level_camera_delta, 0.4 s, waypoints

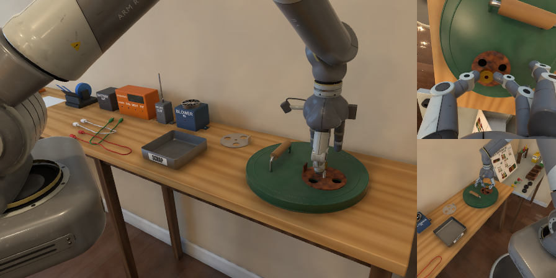R 250 415 676, 0 100 0, 43 0 90, 25, tips 0 -25 175, 30 95 176, 0 23 177, -30 96 176. Camera 1379, -3 44 90, 100 8 0

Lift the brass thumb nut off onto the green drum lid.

R479499489500566501485t500512496i500500500m500482494r500500500
